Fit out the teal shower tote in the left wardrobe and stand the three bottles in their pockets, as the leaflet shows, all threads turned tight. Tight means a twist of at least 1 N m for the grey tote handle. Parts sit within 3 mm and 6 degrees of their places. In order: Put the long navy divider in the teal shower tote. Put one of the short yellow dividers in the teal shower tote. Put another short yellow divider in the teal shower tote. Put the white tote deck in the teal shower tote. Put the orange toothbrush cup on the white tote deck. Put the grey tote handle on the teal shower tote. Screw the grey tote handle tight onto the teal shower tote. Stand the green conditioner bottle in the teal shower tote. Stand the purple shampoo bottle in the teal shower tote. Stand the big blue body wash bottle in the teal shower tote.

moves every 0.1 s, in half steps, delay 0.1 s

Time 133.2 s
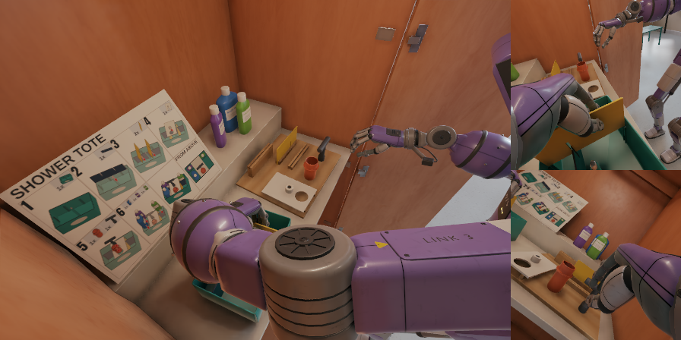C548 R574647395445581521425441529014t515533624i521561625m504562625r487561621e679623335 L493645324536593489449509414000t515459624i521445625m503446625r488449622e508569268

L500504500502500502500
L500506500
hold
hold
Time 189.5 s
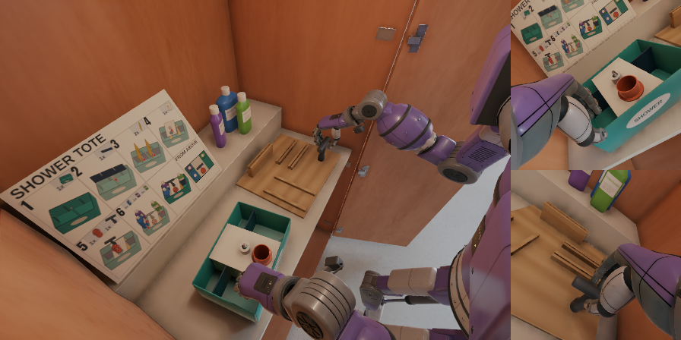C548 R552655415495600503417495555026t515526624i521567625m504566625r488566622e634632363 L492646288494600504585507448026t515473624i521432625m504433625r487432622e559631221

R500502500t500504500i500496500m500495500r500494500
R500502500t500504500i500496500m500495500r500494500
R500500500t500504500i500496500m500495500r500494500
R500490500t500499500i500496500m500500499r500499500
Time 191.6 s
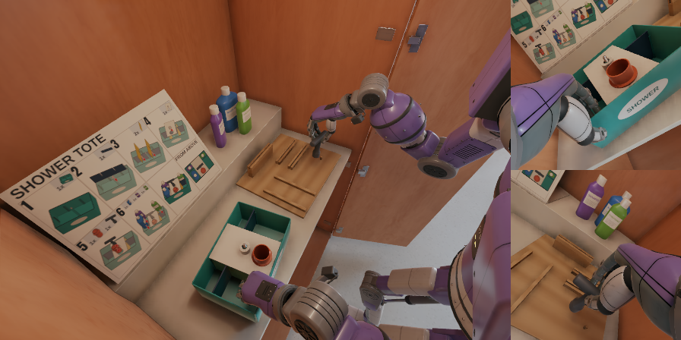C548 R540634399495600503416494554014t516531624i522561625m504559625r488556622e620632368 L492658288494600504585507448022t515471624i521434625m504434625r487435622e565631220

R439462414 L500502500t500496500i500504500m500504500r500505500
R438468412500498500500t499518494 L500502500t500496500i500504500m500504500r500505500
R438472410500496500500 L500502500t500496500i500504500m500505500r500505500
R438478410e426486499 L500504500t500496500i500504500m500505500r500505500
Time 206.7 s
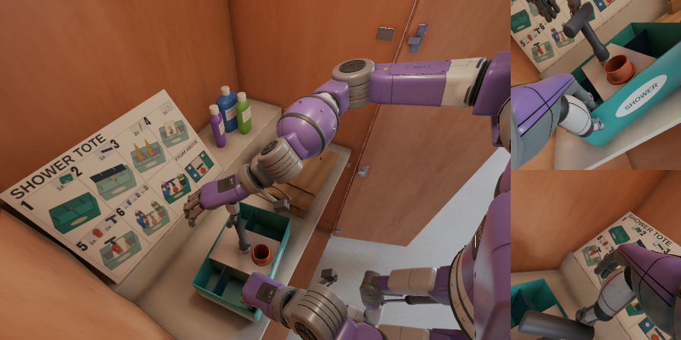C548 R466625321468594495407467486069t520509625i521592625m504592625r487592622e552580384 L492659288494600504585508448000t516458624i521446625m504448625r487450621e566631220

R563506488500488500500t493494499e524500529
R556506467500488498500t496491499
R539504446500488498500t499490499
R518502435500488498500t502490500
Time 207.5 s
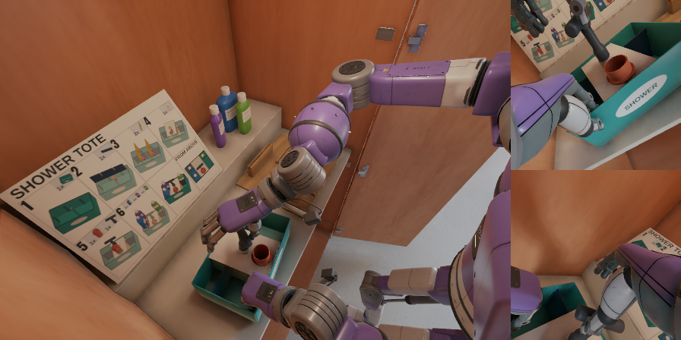C548 R476626306469595490410468470082t510495623i521592625m504592625r487592622e553580384 L492659288494600504585508448000t515458624i521446625m504448625r487450621e566631220

R438500502498490500500t507504501
R441498524500488502500t504507501
R459498545500488502500t500509501
R477498557500490502500t497509501
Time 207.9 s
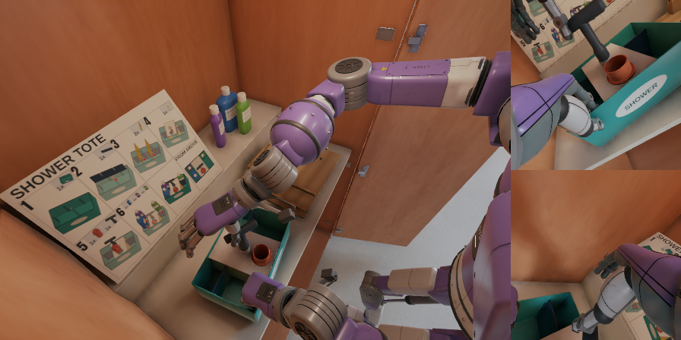C548 R464626308471595487413468462080t523497624i521592625m504592625r487592622e548575379 L492659288493600504585508448000t516458624i521446625m504448625r487450621e566631220

R502500564500490500500t494508501e523470541
R524502561500488500500t492504500e531470548
R545502545500488500500t490500500
R560504526500488500500t491496499
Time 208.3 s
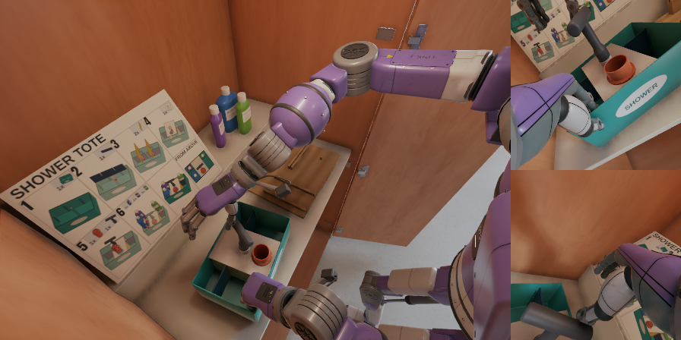C548 R468625318471594484417467456068t517510625i521592625m504592625r487592622e554570388 L492659288494600504585508448000t516458624i521446625m504448625r487450621e566631220

R566506500500488500500t494493499
R563504476500488498500t497490499
R547502453500488498500t501489499
R526502440500488500500t503490500
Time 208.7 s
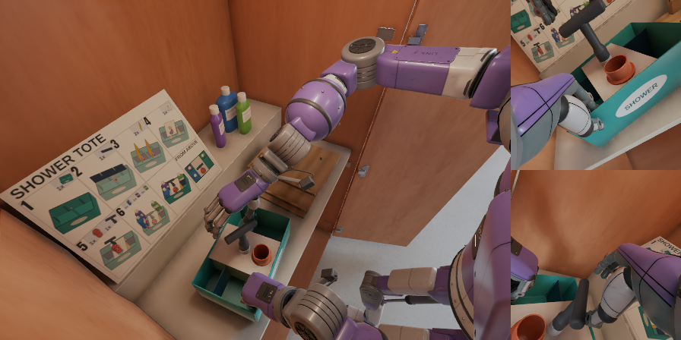C548 R479626315472594482420467449073t508505624i521592625m504592625r487592622e558572392 L492659288494600504585508448000t515459624i521446625m504448625r487450621e566631220

R506502434500488500500t506492500
R484502435500488498500t508496500e459488456
R461500448500488498500t510500501e453472449
R448500465500490500500t509503501e457464449
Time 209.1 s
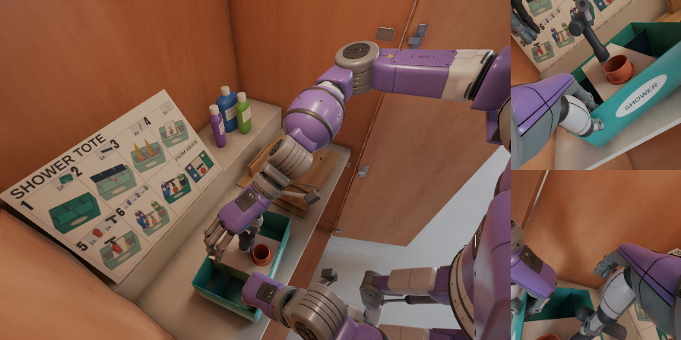C548 R479626304474595481424468443083t511494623i521592625m504592625r487592622e553572387 L492659288493600504585508448000t515458624i521446625m504448625r487450621e566631220

R447498485t506506501
R454498501t503508501
R470498508t499509501
R482498507t496509501
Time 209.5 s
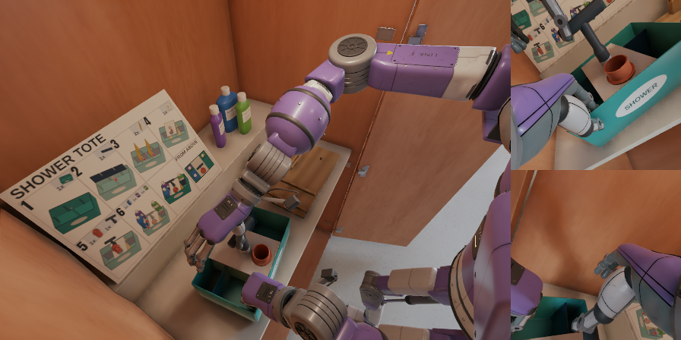C548 R469626301475595480426468440082t522496624i521592625m504592625r487592622e546565378 L492659288493600504585508448000t516458624i521446625m504448625r487450621e566631220

Rt494510501
Rt492510501
Rt491511501
Rt490510500
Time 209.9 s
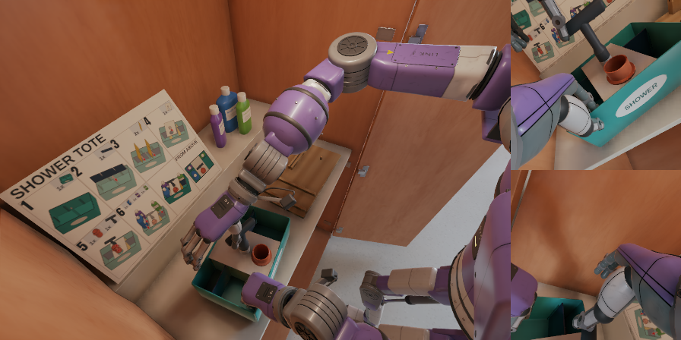C548 R468626302475595480426468441078t520499624i521592625m504592625r487592622e546564378 L492659288493600504585508448000t516458624i521446625m504448625r487450621e566631220

R496496502500498500500t493508500i500497500m500497500r500498500
R498478504500496500500t495510500i500491500m500492500r500493500
R502460506502490500500t496512500i500488500m500488500r500489500
R507466510506486498500t496506500i500497500m500499500r500494500e495410482
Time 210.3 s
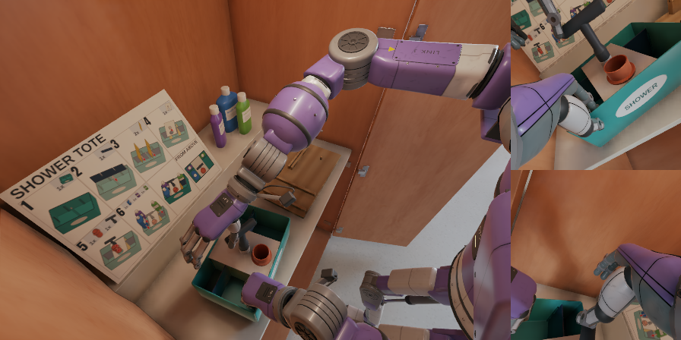C548 R469622302476595479428468439061t516509624i521584625m504585625r487586622e546558378 L492659288494600504585508448000t516458624i521446625m504448625r487450621e566631220

R509486511508482498500t500519498i500491499m500495499r500494500e497440486
R509500511508482498500t502533492i500482497m500491498
R513502511508478498500t500501500i500497500m500495500
R517502515510472495500
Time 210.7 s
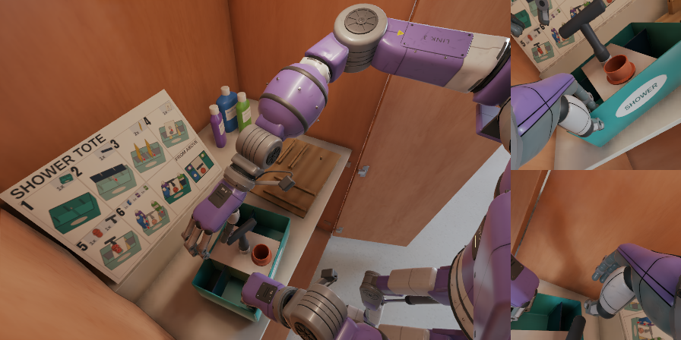C548 R471620304480596481436473428025t516534621i521570624m504577624r487581622e546555378 L492659288494600504585508448000t516458624i521446625m504448625r487450621e566631220

R519502519512464493500
R521502521512460493500t500491501
R521502519512462495500t500497500
R521504521512462495500
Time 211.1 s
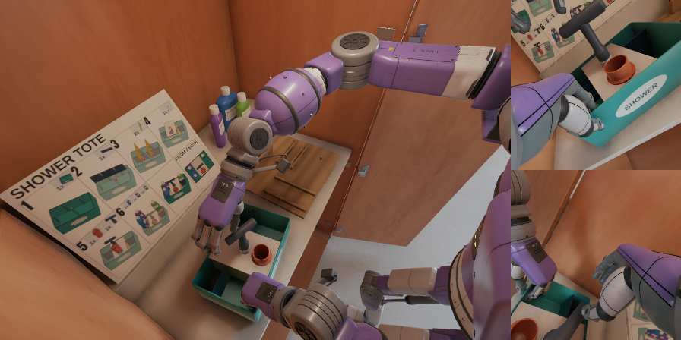C548 R475621308487598485453480414049t515515624i521579625m504579625r487580622e548565381 L492659288494600504585508448000t516458624i521446625m504448625r487450621e566631220

R521504519512462495500e493506488
R521504519514462495500e491500485
R519502519514464495500e489498483
R521504519514462493500e487500481
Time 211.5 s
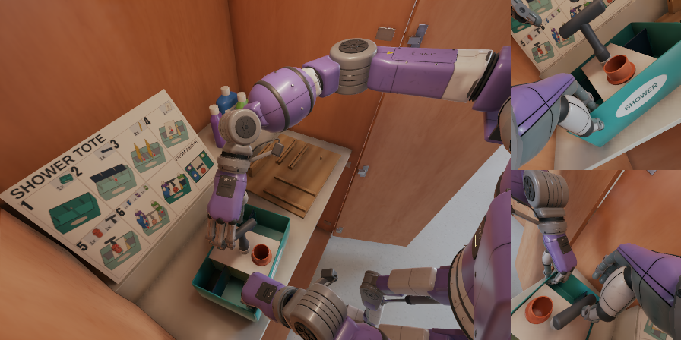C548 R480621312495600492480491402050t515514624i521579625m504579625r487580622e546567378 L492659288494600504585508448000t516458624i521446625m504448625r487450621e566631220

R519504519514464493500e487496479
R519502515512468495500e487494481
R515500513510474495500
R508502507506484498500
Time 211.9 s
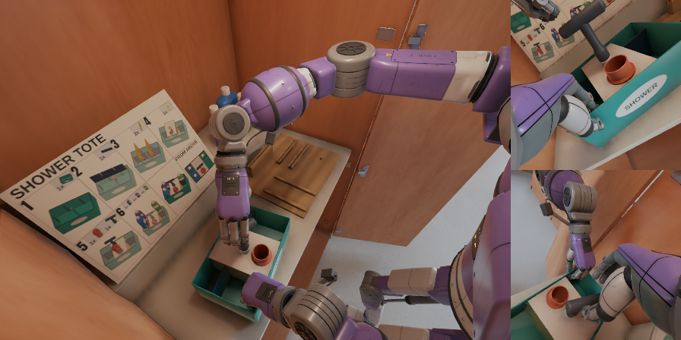C548 R485622316499600499503499400050t515514624i521579625m504579625r487580622e544566375 L492659288494600504585508448000t516458624i521446625m504448625r487450621e566631220

hold
hold
R498502502500490498500
R498504502500480500500
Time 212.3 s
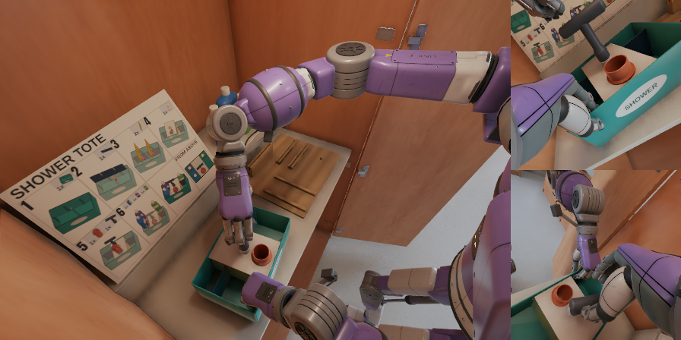C548 R485622317500600500508500400050t515514624i521579625m504579625r487580622e543567374 L492659288494600504585508448000t516458624i521446625m504448625r487450621e566631220

R498506500500474500500
R498508500500476500500
R500522500500484500500 Lt503463478i498522489r502507497
R500536502
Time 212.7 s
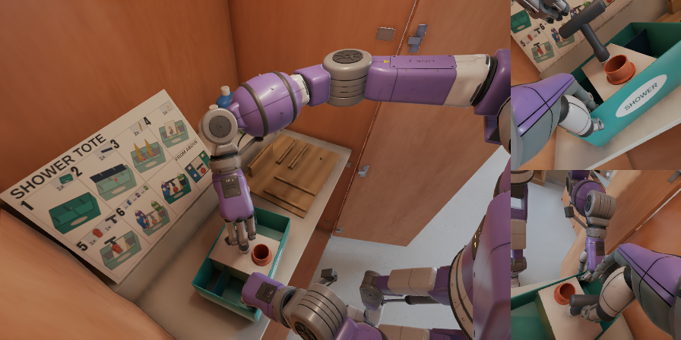C548 R485623317500600500523500403050t515514624i521579625m504579625r487580622e542568369 L492659288494600504585508448000t516458624i521446625m504448625r487450621e566631220

R500538502
R498532500500504500500
R500518496500516500500e507502514
R500508496500530500500
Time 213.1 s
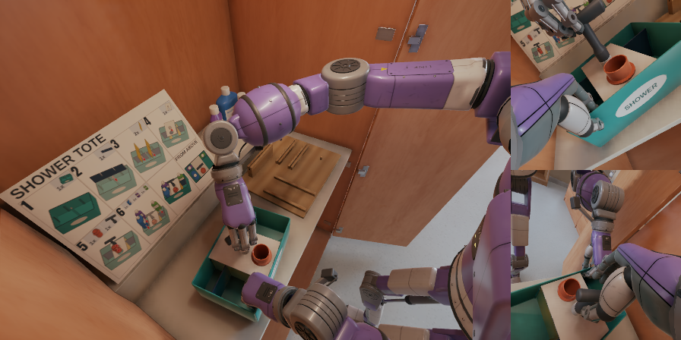C548 R485630317500600500523500403050t515514624i521579625m504579625r487580622e541572368 L492659288494600504585508448000t515458624i521446625m504448625r487450621e566631220

R500500496500538500500
R500500496500540498500
R500498496500540500500
R500500494500540500500
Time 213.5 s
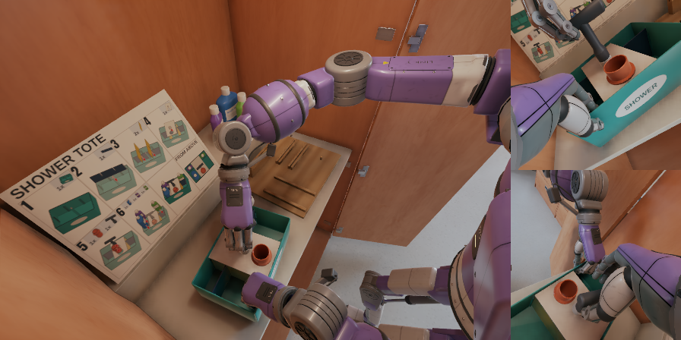C548 R485630316500600500493500400051t513513624i521579625m504579625r488581622e545570376 L492659288494600504585508448000t515458624i521446625m504448625r487450621e566631220

R500500494500540500500e514478527
R498500494498540500500r499498499
R498500496498540500500t504503500
R498500496500540500500t505503500
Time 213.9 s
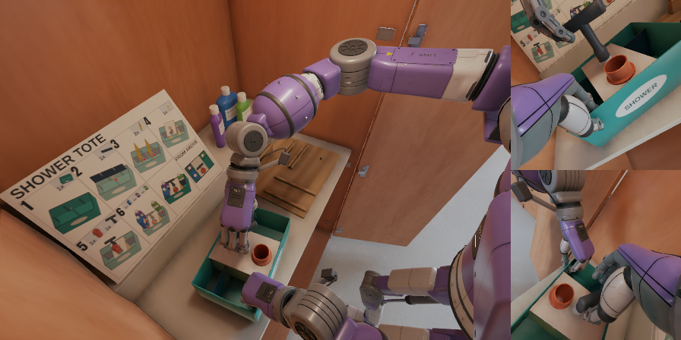C548 R485631315500600500469500405053t512512624i521579625m504579625r488581622e547567380 L492659288494600504585508448000t515458624i521446625m504448625r487450621e566631220

R498500496500540500500t506504500e502460508
R496498494500540500500r499497500
R496498494500540500500t507505501
R496500494500540500500t508505501r499496500
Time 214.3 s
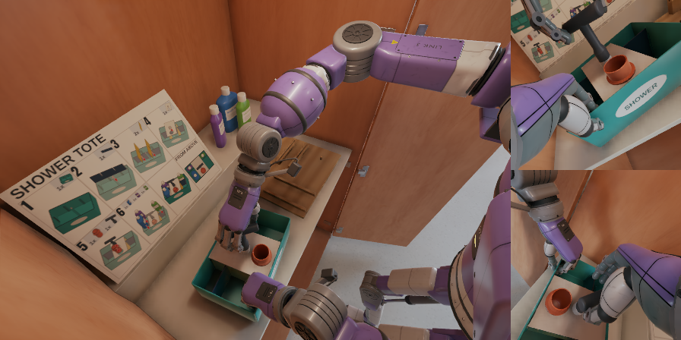C548 R484630314500600500442500419053t512512624i521579625m504579625r488581622e548558381 L492659288494600504585508448000t515458624i520446625m504448625r487450621e566631220

R496500496500542500500t508506501e497458490
R496500496498542500500t505506500i500498500m500499500r499499500e498482494
R496500496498544500500t504510499i500495500m500498500e500502500
R496500496500544500500t505516498i500492499m500496499
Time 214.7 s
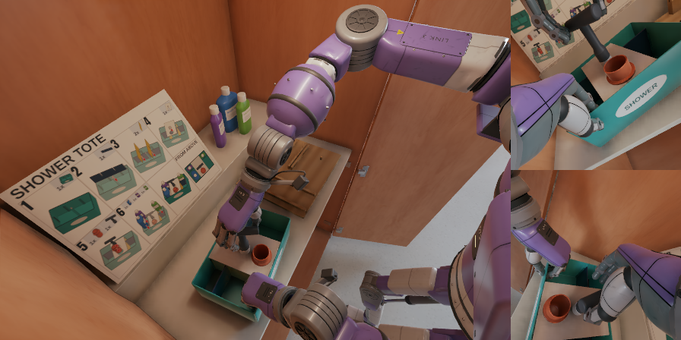C548 R484630313500600500422500437052t509512624i521577625m504579625r489583622e548554380 L492659288493600504585508448000t515458624i520446625m504448625r487450621e566631220

R494500496500544500500t506518498i500492499m500496499
R492500496500544500500t508513499i500497499m500498499r498499500
R490500497500544500500t508509500i500502500m500501500r498499500
R490498497500544500500t509506501i500505501m500502501r498500500
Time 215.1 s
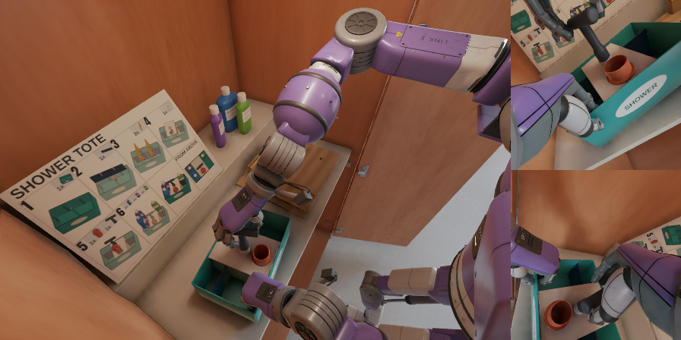C548 R483631312500600500408500461046t505513623i521572624m504576624r490586622e547555379 L492659288493600504585508448000t515458624i520446625m504448625r487450621e566631220

R490498499500544500500t510505501i500505501m500503501
R490500501500546500500t511505501r497500500
R490500501502548500500t512504501i500502500r496500500e484504473
R490500501502548498500t513504501i500502500r496501500e484502471
